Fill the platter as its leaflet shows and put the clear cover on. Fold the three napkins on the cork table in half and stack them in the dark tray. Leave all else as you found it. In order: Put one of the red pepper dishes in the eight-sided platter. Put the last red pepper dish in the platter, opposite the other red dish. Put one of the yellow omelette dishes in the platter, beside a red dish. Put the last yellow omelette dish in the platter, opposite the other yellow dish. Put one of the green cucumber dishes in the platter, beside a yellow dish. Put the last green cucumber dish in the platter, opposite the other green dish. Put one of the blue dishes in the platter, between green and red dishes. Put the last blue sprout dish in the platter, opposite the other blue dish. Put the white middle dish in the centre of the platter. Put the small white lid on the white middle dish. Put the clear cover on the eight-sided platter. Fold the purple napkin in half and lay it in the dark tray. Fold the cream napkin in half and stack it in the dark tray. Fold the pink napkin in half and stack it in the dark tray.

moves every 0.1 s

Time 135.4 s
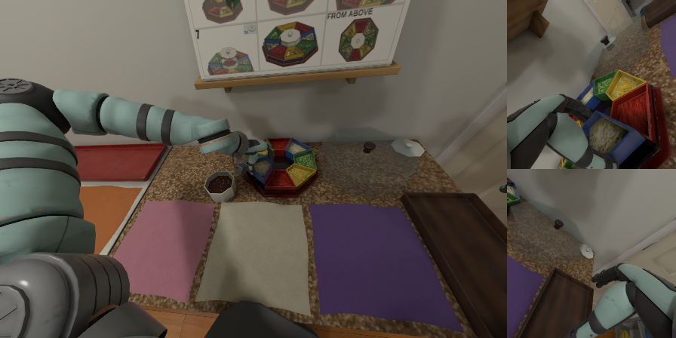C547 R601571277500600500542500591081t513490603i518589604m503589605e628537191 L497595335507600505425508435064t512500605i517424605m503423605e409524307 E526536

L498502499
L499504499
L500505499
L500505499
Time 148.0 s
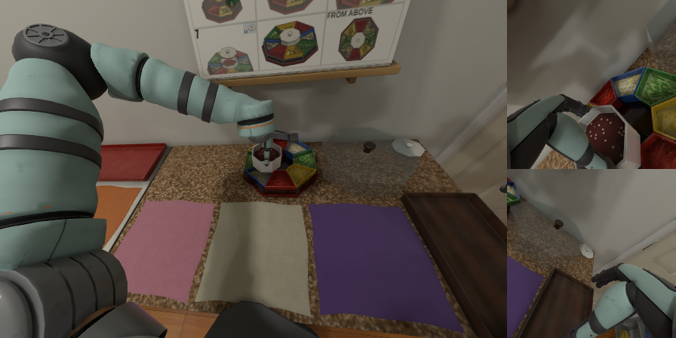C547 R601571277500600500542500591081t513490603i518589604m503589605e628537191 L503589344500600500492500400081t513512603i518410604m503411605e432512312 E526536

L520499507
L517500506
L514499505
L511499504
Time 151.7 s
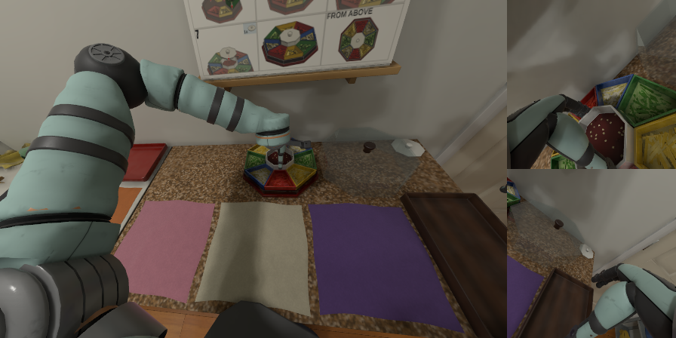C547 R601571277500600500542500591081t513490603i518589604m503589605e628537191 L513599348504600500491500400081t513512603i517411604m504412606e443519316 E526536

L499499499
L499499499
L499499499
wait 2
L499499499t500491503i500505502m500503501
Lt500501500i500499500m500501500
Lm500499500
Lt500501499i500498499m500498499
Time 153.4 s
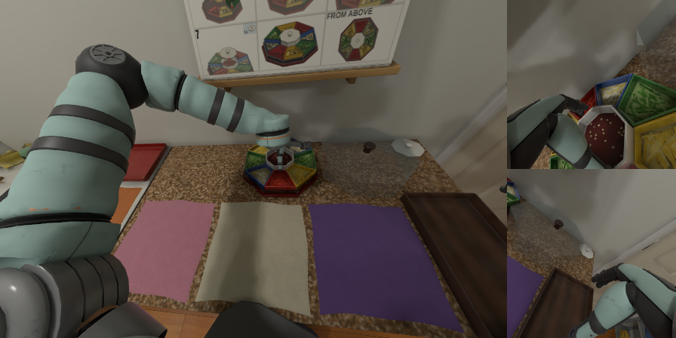C547 R601571277500600500542500591081t513490603i518589604m503589605e628537191 L513600348504600500491500400081t513519599i517403601m504403601e443520316 E526536

hold
hold
L499497499
L499494499
L499491499
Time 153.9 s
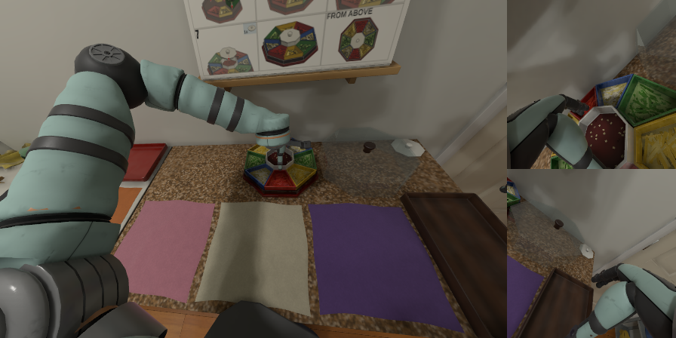C547 R601571277500600500542500591081t513490603i518589604m503589605e628537191 L513599348504600500491500400081t513519599i517404601m504403601e443519316 E526536

L499488499
L499484499
L496483498
L486484495500501500500
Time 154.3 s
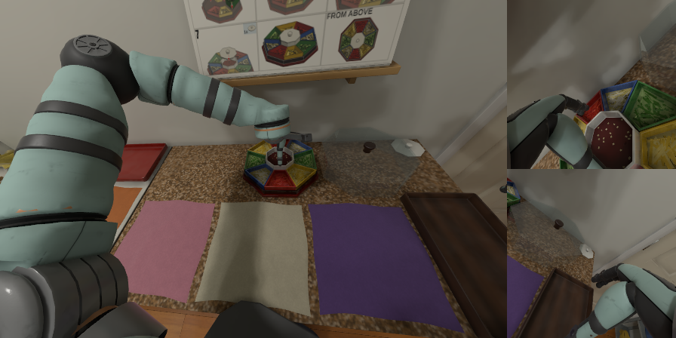C547 R601571277500600500542500591081t513490603i518589604m503589605e628537191 L512594348504600500491500400081t513519599i517404601m504403601e441516315 E526536

L474486491500502501500
L464488488500502502500
L460490487500502501500
L459492486499503501500
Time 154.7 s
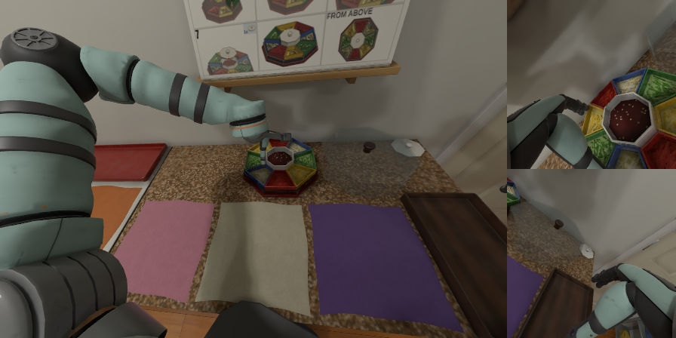C547 R601571277500600500542500591081t513490603i518589604m503589605e628537191 L498588344503600501488501401081t513519599i517404601m504403601e426513310 E526536

L458492485499503502500
L457491486500503502500
L457491487500503502500
L456491488500504502500
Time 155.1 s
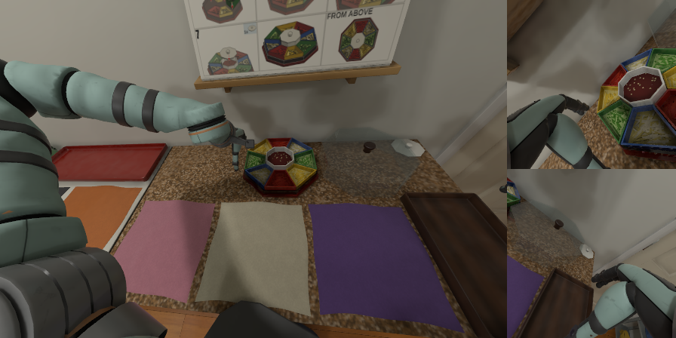C547 R601571277500600500542500591081t513490603i518589604m503589605e628537191 L480585338501600500483501401081t513519599i517404601m504403601e406514301 E526536

L454491489500504501500
L452490491499505501500
L452489492499506501500
L453489493500506501500
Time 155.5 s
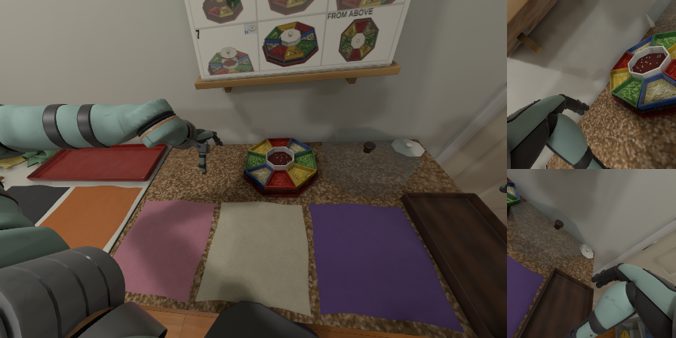C547 R601571277500600500542500591081t513490603i518589604m503589605e628537191 L462582334501600500476500403081t513519599i517404601m504403601e385525282 E526536

L455490494500506501500
L462491495499505501500e481528465
L470492496499504501500e488522474
L480495497500503500500e494510482
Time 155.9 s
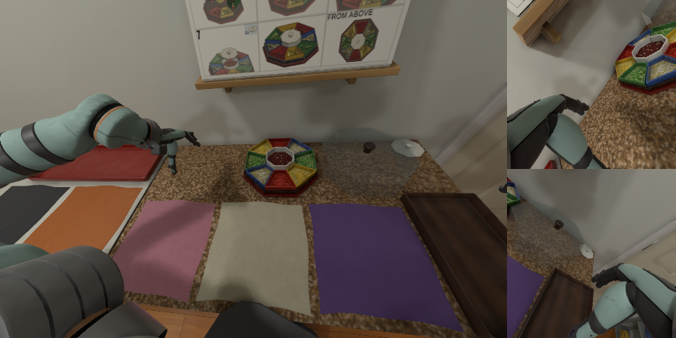C547 R601571277500600500542500591081t513490603i518589604m503589605e628538191 L444578332500600500467500405081t513519599i517404601m504403601e376537266 E526536

L487496498e497502489
hold
L498498499500500501500
hold
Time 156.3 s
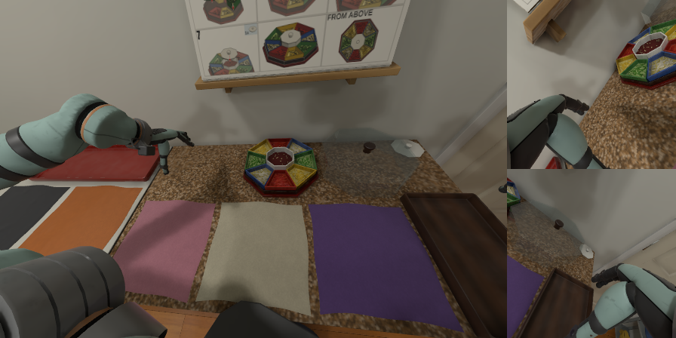C547 R601572277500600500542500591081t513490603i518589604m503589605e628538191 L440577332500600500466500406081t513519599i517404601m504403601e375538262 E526536

hold
hold
hold
L501498498
hold
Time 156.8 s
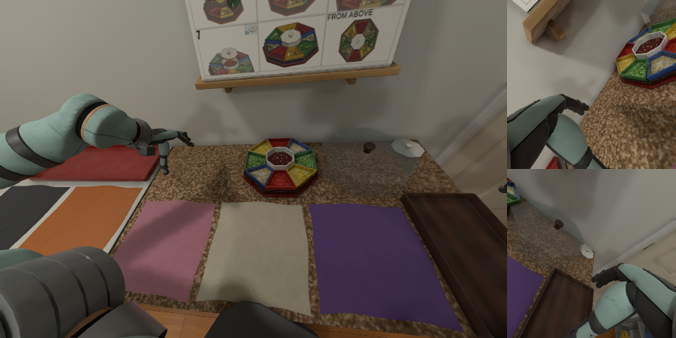C547 R601572277500600500542500591081t513490603i518589604m503589605e628538191 L440577331500600500466500406081t513519599i517404601m504403601e375538262 E526536

hold
hold
B501497497
B505488490
L502498499 B509475481
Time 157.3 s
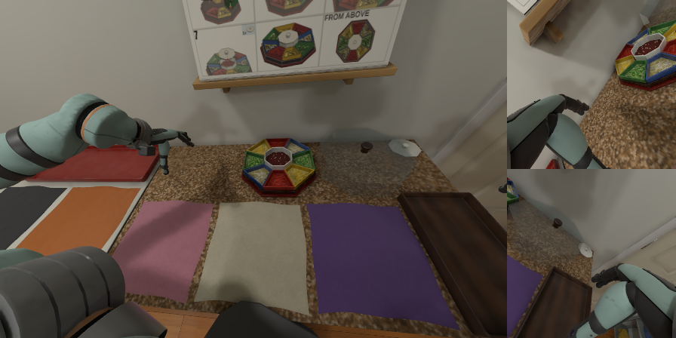C547 R601571277500600500542500591081t513490603i518589604m503589605e631538190 L441577331500600500466500406081t513519599i517404601m504403601e377538263 E526536

B513462471
B517453463
B519447459
B519444457
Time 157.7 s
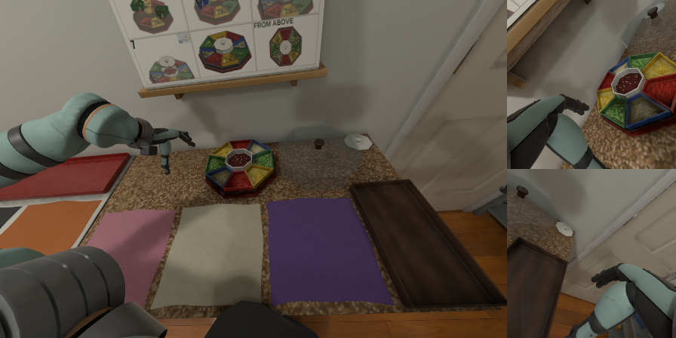C547 R601572277500600500542500591081t513490603i518589604m503589605e628537190 L441577331499600500466500406081t513519599i517404601m504403601e375538263 E526536

B518446458
B517451462
B514459468
B511470476
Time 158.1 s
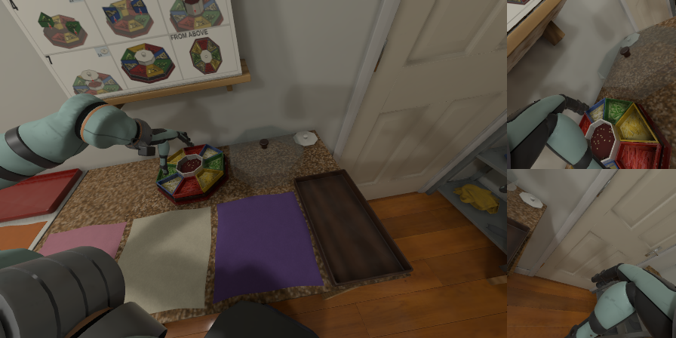C547 R600572277499600500542500591081t513490603i518589604m503589605e627537191 L440577331499600500466500406081t513519599i517404601m504403601e373538262 E526536

B506483486
hold
hold
hold
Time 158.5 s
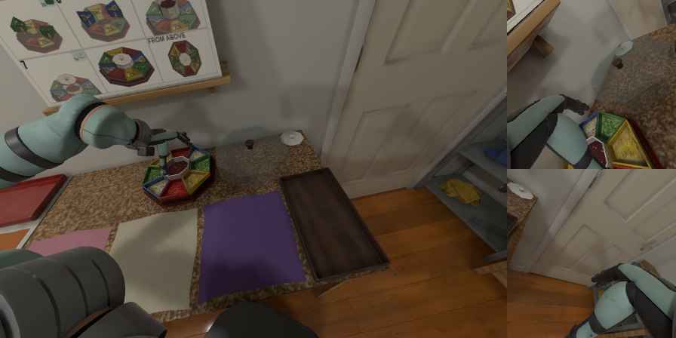C547 R600571277500600500542500591081t513490603i518589604m503589605e628538192 L440577331500600500466500406081t513519599i517404601m504403601e374538262 E526536

hold
hold
hold
hold
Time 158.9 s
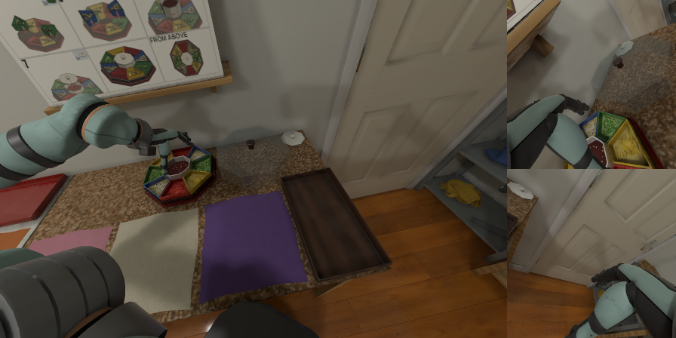C547 R601572277500600500542500591081t513490603i518589604m503589605e628538191 L440577331500600500466500406081t513519599i517404601m504403601e374538263 E526536

hold
hold
hold
E496500
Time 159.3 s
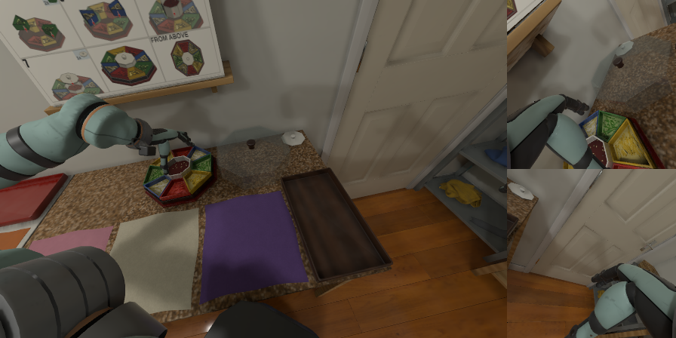C547 R601571277500600500542500591081t513490603i518589604m503589605e628538191 L440577331500600500466500406081t513519599i517404601m504403601e375538263 E526536

E485500
E476500
E477500
hold
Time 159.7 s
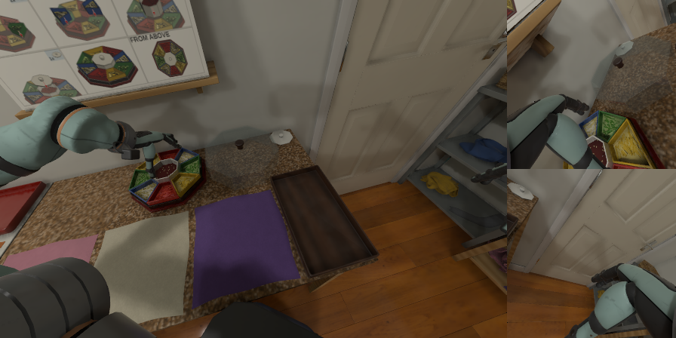C548 R597571284500600500535500594081t513490603i518589604m503589605e630537201 L432577327500600500473500404081t513519599i517404601m504403601e372538253 E521536

hold
hold
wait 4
Li500498498
Lt500498502i500501500m500501501
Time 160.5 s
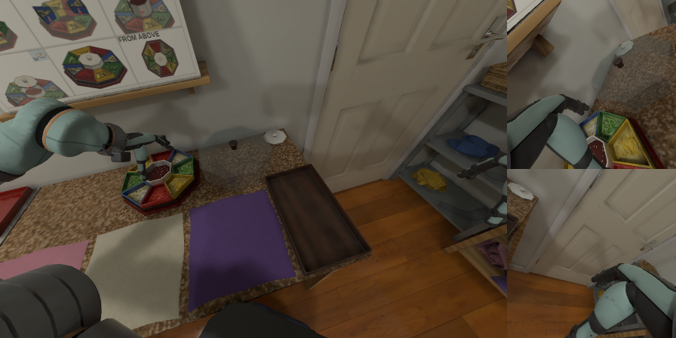C548 R595571286500600500533500594081t513490603i518589604m503589605e631537204 L430577325500600500476500403081t513519599i517405602m504403601e371538250 E520536

Lt500495503i500504502m500504502
Lt500493503i500505502m500507503
Lt500493502m500506503
Lt500496502
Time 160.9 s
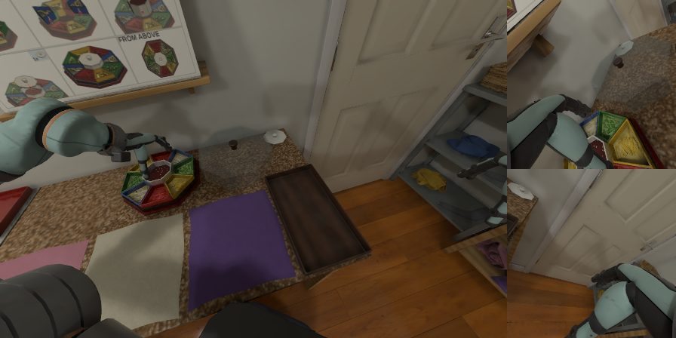C548 R595571286500600500533500594081t513490603i518589604m503589605e631537204 L430577325500600500476500403081t513512602i517410604m504408604e371538250 E520536

hold
Lm500501501
Lt500498500i501503501m500502500
L503498501t500493501i500511501m500508500
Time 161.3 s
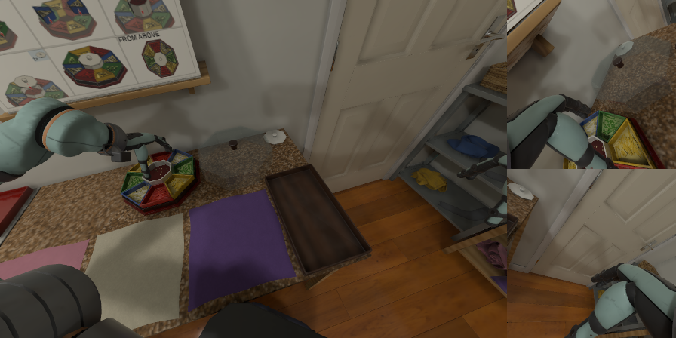C548 R595571286500600500533500594081t513490603i518589604m503589605e631537204 L430577325500600500476500403081t513510603i518412604m504411605e371538250 E520536

L508499503500499500500t500488501i500516501m500512500
L518499507500498500500t500485501i500513500m500513500
L528499513500498500500t500486500i500512500m500513500
L536499517500497500500t500488500i500512500m500512500
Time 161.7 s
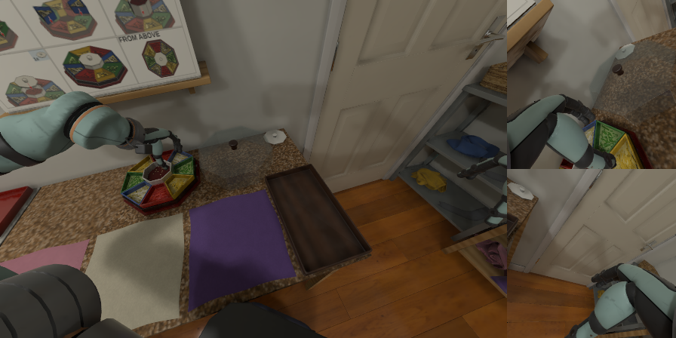C548 R595571286500600500533500594081t513490603i518589604m503589605e631537204 L440577330500600499478499402052t513493604i517430605m504427605e374532260 E520536

L542499519501497500500t500489500i500505500m500512500
L545499521501497500500t500496500i500505500m500505500
L546499521501496499500t500497500m500505500
L545499521501496499500t500501500i500501500m499500500e544473543
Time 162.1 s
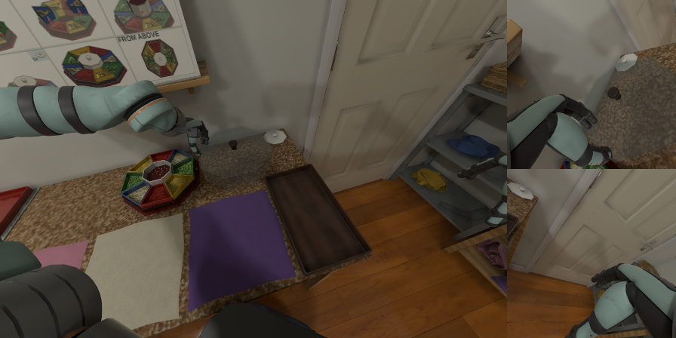C548 R595571286500600500533500594081t513490603i518589604m503589605e631537204 L459578339499600499484499401038t513486604i517437605m504436605e388518281 E520536

L545499521501496500500t500496500i500503500m500502500
L544499521501496500500t500498500i500501500
L544500522501497499500t500495500i500503500m500502500
L542502524501497499500t500499500i500499500m500501500
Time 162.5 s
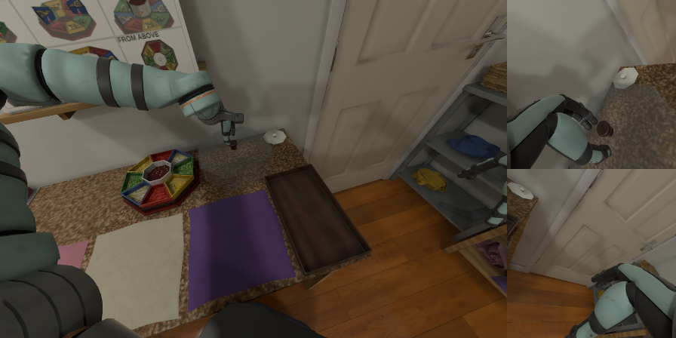C548 R595571286500600500533500594081t513490603i518589604m503589605e631537204 L479578350499600499490499401033t513483604i517439605m503437605e408511296 E520536

L539504526501497499500
L537505527501497499500
L534506529501497499500
L531507531501497499500
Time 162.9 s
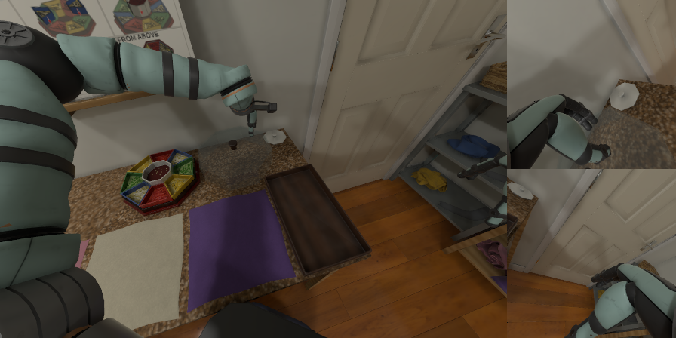C548 R595571286500600500533500594081t513490603i518589604m503589605e630537203 L495582362499600499495499400034t513484604i517437605m503437605e427513306 E520536

L529509532501497500500
L527510533501497500500
L526510533501497499500
L524511531
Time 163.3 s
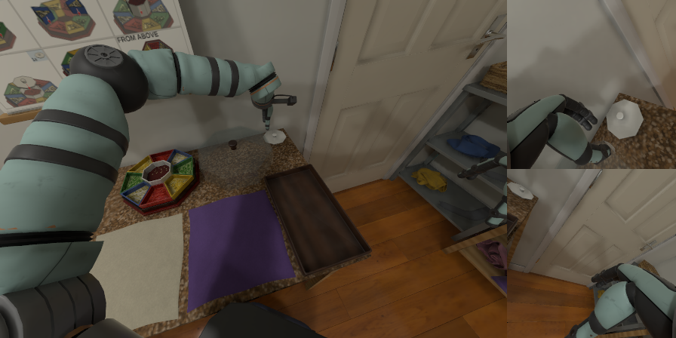C548 R595571286500600500533500594081t513490603i518589604m503589605e630537203 L507587377499600499499499400034t513484604i517437605m503437605e445521311 E520536

L521512529502498499500
L515515524502498500500
L509518516
L503520510
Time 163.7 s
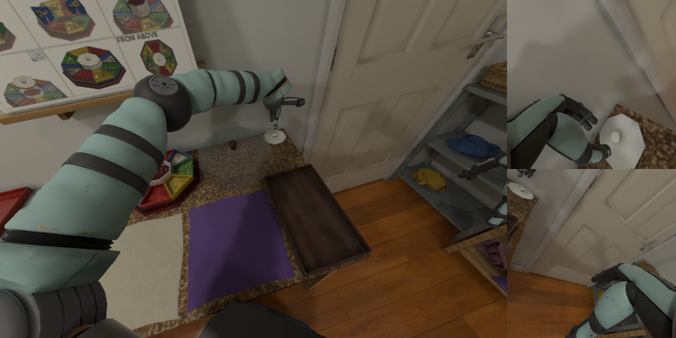C548 R595571286500600500533500594081t513490603i518589604m503589605e630537203 L514594386499600499501499400034t513484604i517437605m503437605e459532313 E520536

L500520507
L499517505
L498513503
L498508501
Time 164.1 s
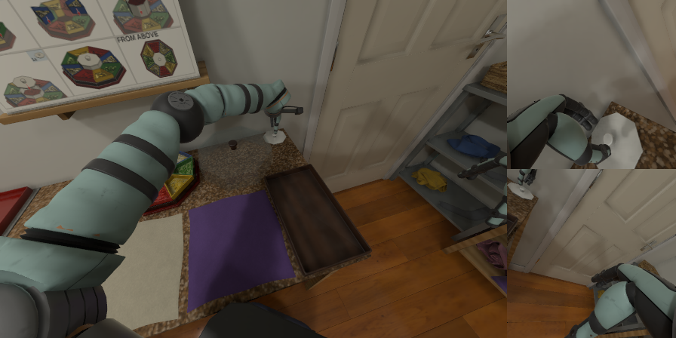C548 R595571286500600500533500594081t513490603i518589604m503589605e630537203 L514602389499600500501500400034t513484604i517437605m503437605e463539313 E520536

L498505500
hold
L499499499
hold
hold
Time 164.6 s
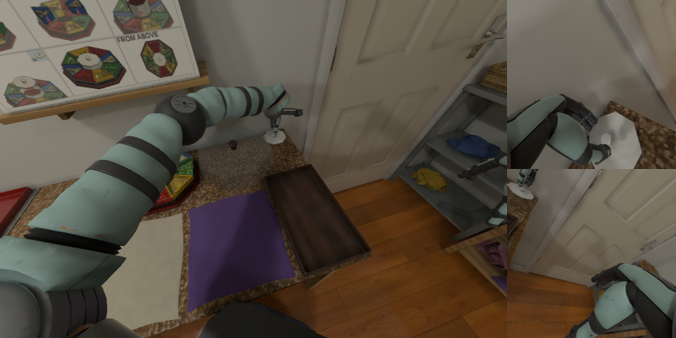C548 R595571286500600500533500594081t513490603i518589604m503589605e630537203 L514603389499600500501500400034t513484604i517437605m503437605e463540313 E520536

hold
hold
L498498498
L497498498
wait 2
L498499498
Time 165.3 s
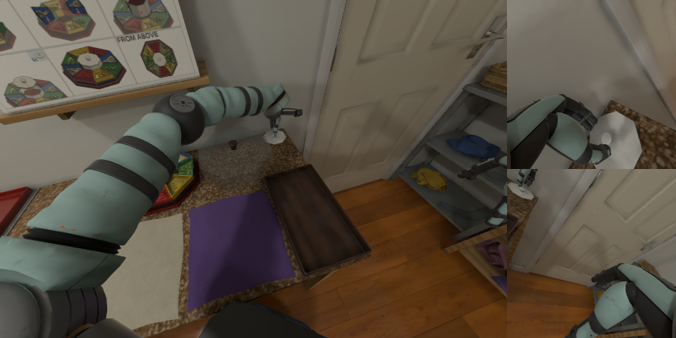C548 R595571286500600500533500594081t513490603i518589604m503589605e630537203 L514603389499600500501500400034t513484604i517437605m503437605e463540313 E520536

L498500498
L499502498
L499504498
L499505498
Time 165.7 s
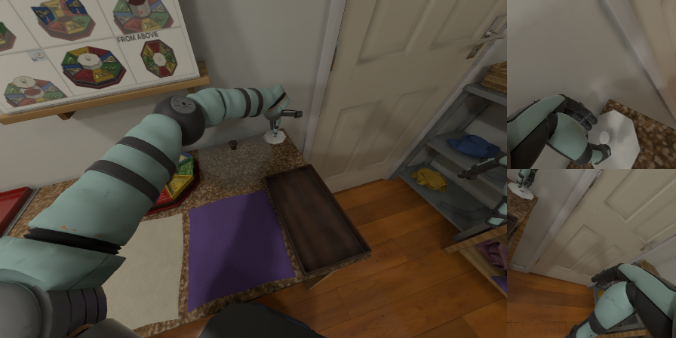C548 R595571286500600500533500594081t513490603i518589604m503589605e630537203 L514605389499600500501500400034t513484604i517437605m503437605e463541313 E520536

L499506498
L499506498
L499505498
L499504498
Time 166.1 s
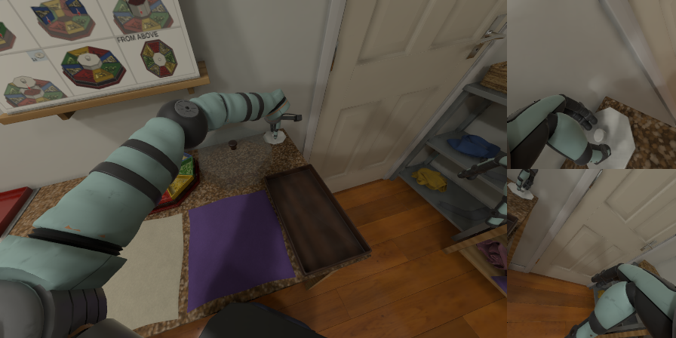C548 R595571286500600500533500594081t513490603i518589604m503589605e630537203 L514608389499600500501500400034t513484604i517437605m503437605e463543313 E520536

L499503498
hold
L498500499
hold
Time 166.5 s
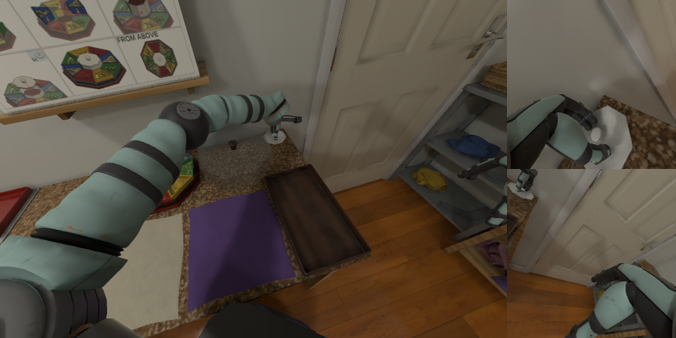C548 R595571286500600500533500594081t513490603i518589604m503589605e630537203 L514609389499600500501500400034t513484604i517437605m503437605e464544313 E520536

L499499498
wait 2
Lt500498500i500503500m500502500
Lt500495500i500505500m500505500
hold
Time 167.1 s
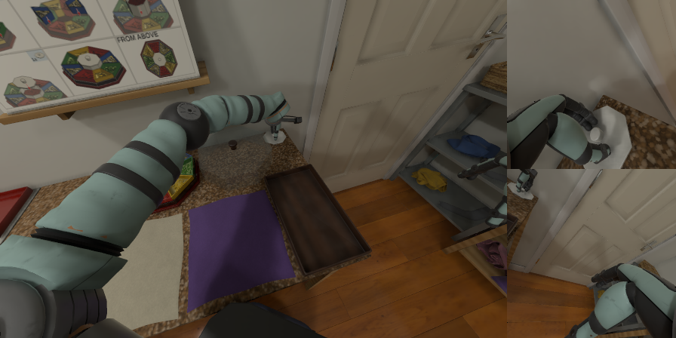C548 R595571286500600500533500594081t513490603i518589604m503589605e630537203 L514609389499600500501500400032t513483604i517439605m503438605e464544313 E520536

Lt500496500i500505500m500505500
Lt500496500i500505500m500505500
Lt500496500i500505500m500505500
Lt500496500i500505500m500505500
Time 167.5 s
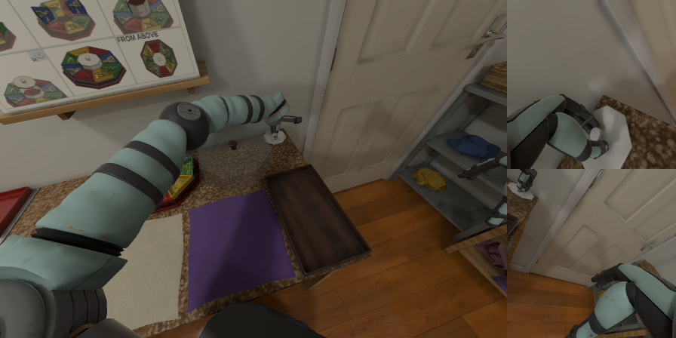C548 R595571286500600500533500594081t513490603i518589604m503589605e630537203 L514609389499600500501500400019t513477605i517445605m503446605e464544313 E520536

Lt500496500i500505500m500505500
Lt500496500i500505500m500505500
Lt500499500i500501500m500501500
Lt500495498i500503499m500501499
Lt500490497i500505498m500502498
Lt501489496i500507497m500503498
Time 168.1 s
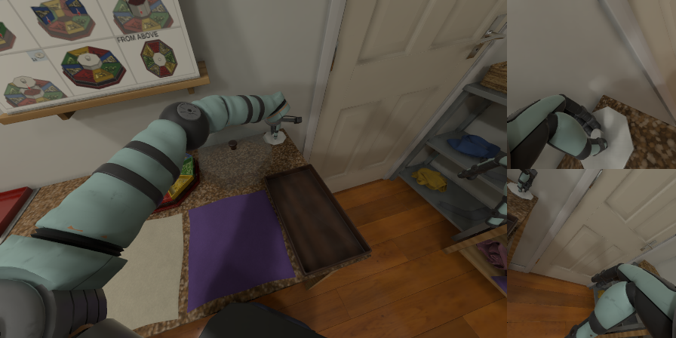C548 R595571286500600500533500594081t513490603i518589604m503589605e630537203 L514610389499600500501500400013t513474604i518449605m503449605e464544313 E520536

Lt500491498i500505498
Lt500493498m500503499
hold
hold
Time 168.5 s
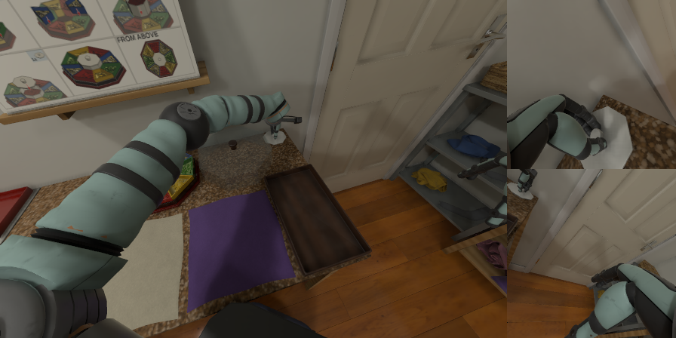C548 R595571286500600500533500594081t513490603i518589604m503589605e630537203 L514610388499600500501500400012t513474604i518450605m503449605e464544313 E520536

L498495498
L498491498
L498485498
L499480498
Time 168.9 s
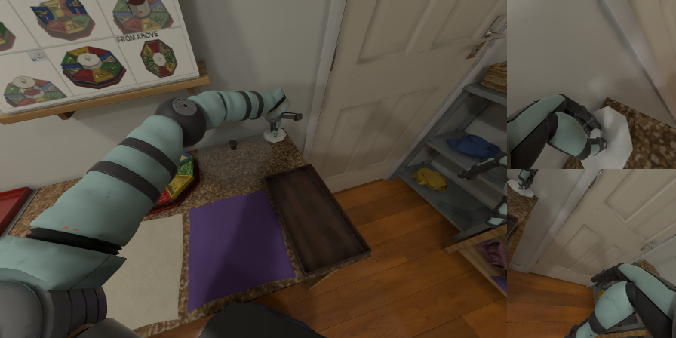C548 R595571286500600500533500594081t513490603i518589604m503589605e630537203 L514605388499600500501500400012t513474604i518450605m503449605e463541313 E520536

L499475498
L499472498t501491498i499506499
L499471498t501490497i499506498m501504499
L499470498t501489497i499507498
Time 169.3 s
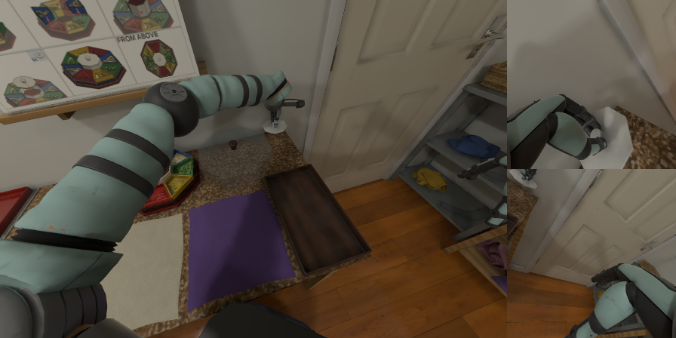C548 R595571286500600500533500594081t513490603i518589604m503589605e630537203 L514595388499600500501500400012t513474604i518449605m503449605e462535313 E520536

L496470496
L492472492
L482480484m500504498
L472488475
